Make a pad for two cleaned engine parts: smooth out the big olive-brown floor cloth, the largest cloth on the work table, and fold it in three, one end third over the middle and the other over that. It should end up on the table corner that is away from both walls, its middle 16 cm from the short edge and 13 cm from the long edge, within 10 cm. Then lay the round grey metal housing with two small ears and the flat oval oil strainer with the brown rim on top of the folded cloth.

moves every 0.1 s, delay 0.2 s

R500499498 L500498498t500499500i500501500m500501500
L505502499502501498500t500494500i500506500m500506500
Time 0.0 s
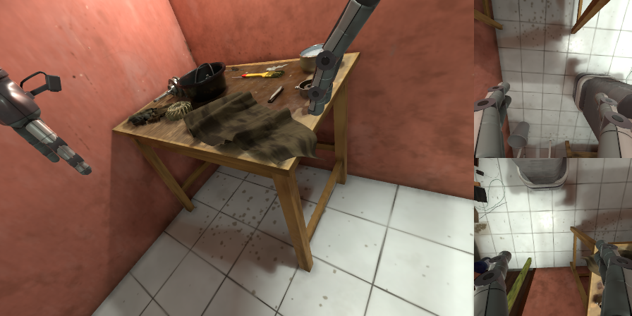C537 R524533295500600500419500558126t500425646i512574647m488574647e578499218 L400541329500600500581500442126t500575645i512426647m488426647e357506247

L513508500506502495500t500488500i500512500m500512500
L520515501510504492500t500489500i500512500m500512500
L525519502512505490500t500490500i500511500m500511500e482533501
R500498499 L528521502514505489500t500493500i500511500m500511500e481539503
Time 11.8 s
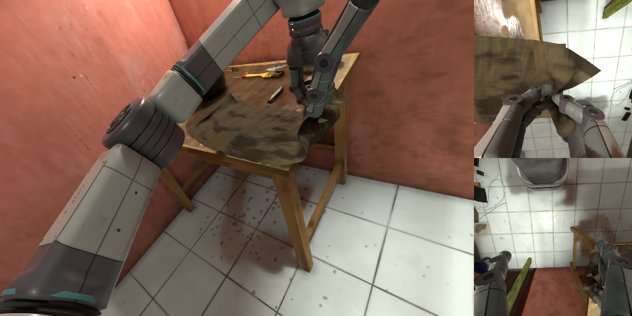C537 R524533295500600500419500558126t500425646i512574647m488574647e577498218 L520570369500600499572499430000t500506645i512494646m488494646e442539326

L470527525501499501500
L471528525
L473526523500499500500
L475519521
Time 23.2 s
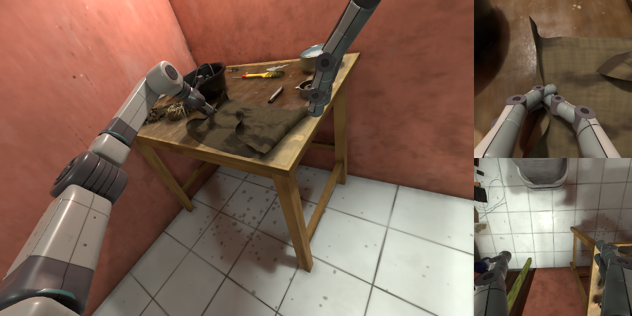C537 R524533295500600500419500558126t500425646i512574647m488574647e577499218 L444592438531586540568509428000t500492640i512498646m488480644e402554324

L500489498
L501484498t500486490i500518490m500509497
L501481497t500491494i500514493m500503499
L501483497t500497498i500509496m500498501
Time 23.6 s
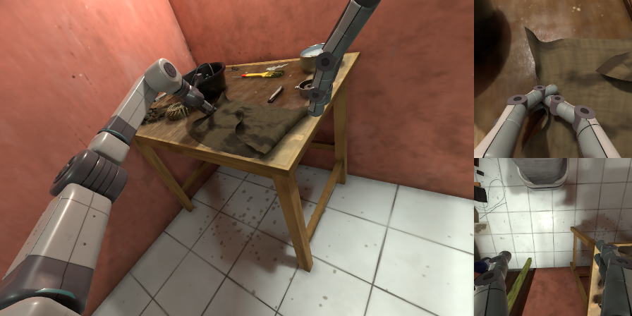C537 R524533295500600500419500558126t500425646i512574647m488574647e577498217 L444590438531586540569509428000t500492640i512499645m488482644e403553324

L500487498
L500492498i500509496
hold
hold
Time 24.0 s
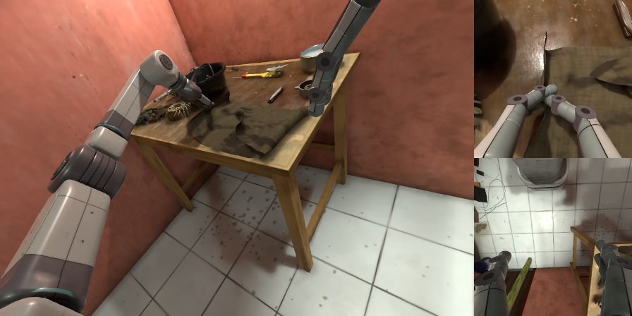C537 R524533295500600500419500558126t500425646i512574647m488574647e578499217 L444584438531586540569509428000t500494641i512499646m488480644e404551324

hold
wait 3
L507490491499500499500
L514481484498500498500
L520474479497500497500
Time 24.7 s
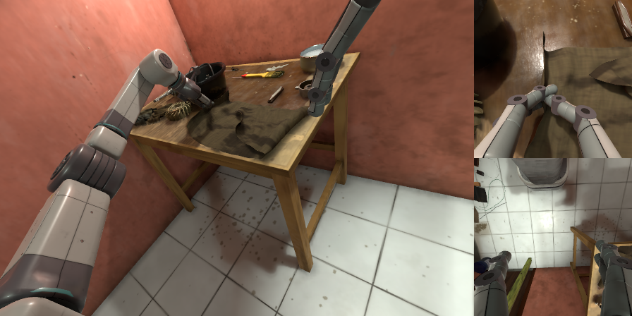C537 R524533295500600500419500558126t500425646i512574647m488574647e578499217 L444584438531587539569508428000t500494641i512499646m488480645e404550324

L522474476497500497500
L527474472497500497500
L531476468
L533480465499500499500
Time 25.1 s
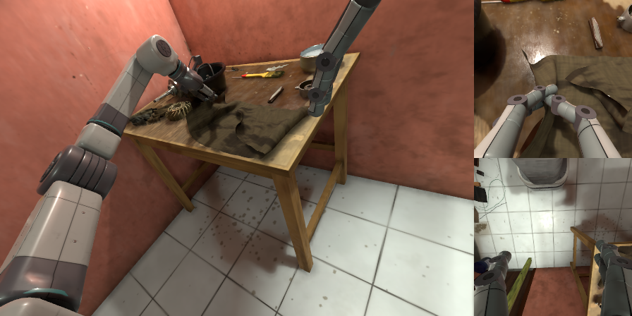C537 R524533295500600500419500558126t500425646i512574647m488574647e578499217 L453574429534587536569503428000t500494641i512499646m488480645e401549323

L535484463499500499500
L538489461
L538494462499500500500t500494497i500510496m500501500
L537502462t500495497i500509496
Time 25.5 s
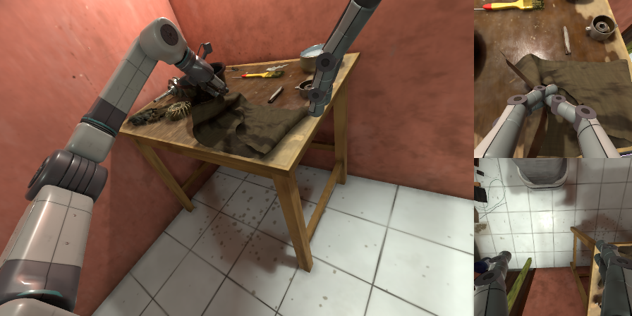C537 R524533295500600500419500558126t500425646i512574647m488574647e578499218 L467567414536587535569501428000t500494641i512499646m488480645e396548321

L536509463
L535515464
L534518465500499500500
L530519468
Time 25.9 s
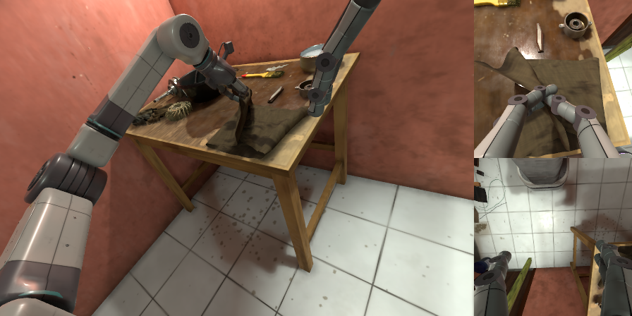C537 R524533295500600500419500558126t500425646i512574647m488574647e577499218 L483569399535587535569501428000t500494642i512499646m488481645e395550321

L527519472e506504503
L524520475
L520519478
L516517482
